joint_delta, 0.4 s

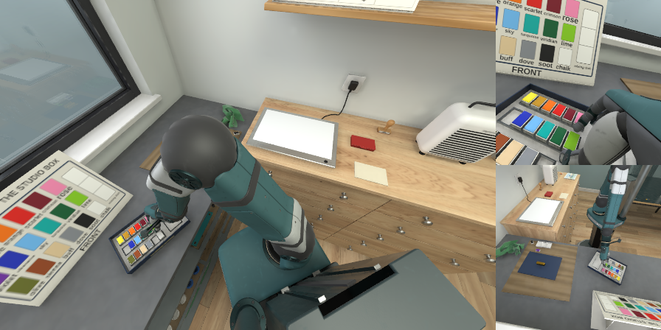R joints -54 27 132 -22 40, 324 423 38, -19 40 -90, 92 39 -3, 19, tips 15 23 124, 15 70 125, 7 44 65. Torso joints 568. Base. Camera 8 146 710, 54 -22 -81, -37 -93 0

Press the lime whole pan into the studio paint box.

R490477473638493501t500500500i500500500m499499507
